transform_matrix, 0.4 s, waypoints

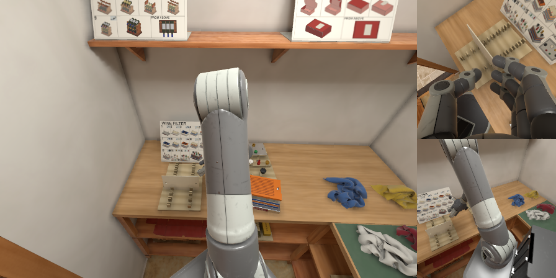R 507 -202 1129, 54 31 -78, 29 -94 -17, 17, tips 0 -21 176, 30 19 178, 0 19 178, -30 19 178. Base. Head -35 41. Camera 9 108 1853, 62 -43 -66, -57 -82 0
matrix: 0.788 0.294 0.541 0.507 0.139 -0.941 0.309 -0.202 0.600 -0.168 -0.782 1.129; gripper: 0.017; thumb: 0.000 -0.021 0.176; index: 0.030 0.019 0.178; middle: 0.000 0.019 0.178; ring: -0.030 0.019 0.178
base: 0.000 0.000 0.000
head: -0.604 0.720

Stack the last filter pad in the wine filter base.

matrix: 0.732 0.623 0.276 0.586 0.602 -0.781 0.167 -0.148 0.319 0.044 -0.947 1.115; index: 0.030 0.018 0.178; ring: -0.030 0.018 0.178
base: 0.000 0.000 0.001
head: -0.603 0.720
